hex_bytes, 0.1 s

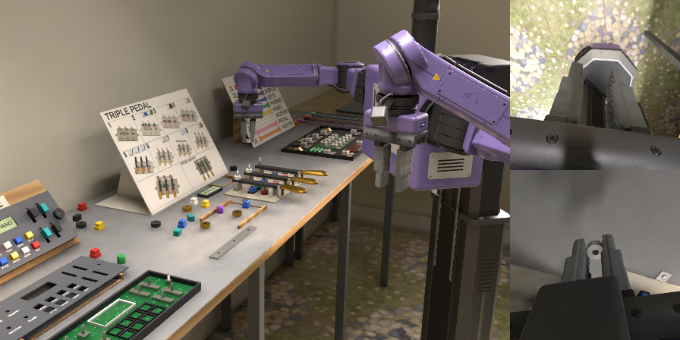R -24 509 2002, 0 100 1, 99 0 10, 17. L 235 332 1004, 0 100 0, -76 0 65, 27. Base. Camera 597, 0 30 96, 100 0 0

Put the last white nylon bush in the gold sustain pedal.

7148157F780A7F673ADEC800800800800800800B53800800800
